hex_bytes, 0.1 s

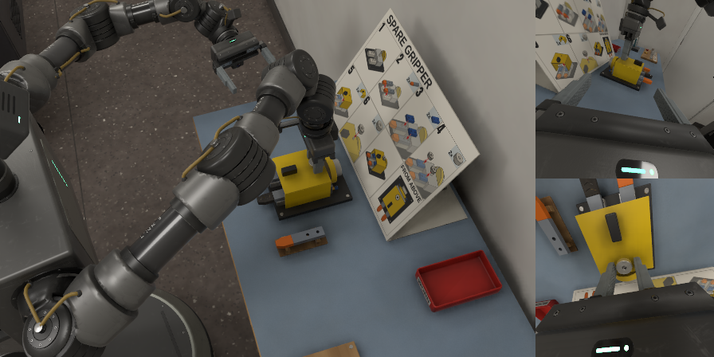R 52 1097 760, 0 100 0, -29 0 96, 32. L -82 1068 985, 51 12 -85, -85 -5 -52, 110. Base. Camera 1190, -4 84 55, 100 5 0

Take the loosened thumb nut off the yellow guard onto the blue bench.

800800800800800800FFF800800800800800800000800800800
